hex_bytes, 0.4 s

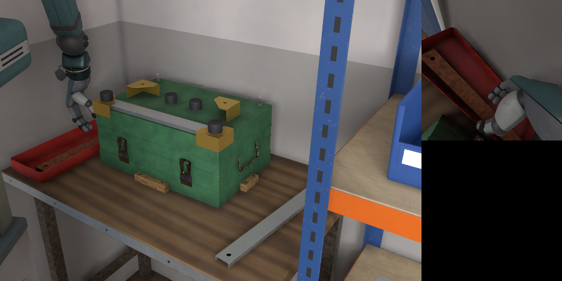R -340 559 1195, 51 83 -24, -66 56 50, 51, tips 15 14 124, 21 80 125, 4 79 126. Base. Camera 634, 0 46 89, 100 1 0

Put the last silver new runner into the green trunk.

7D06FF67A7FF7F6802792800800800800800800800800800800800800
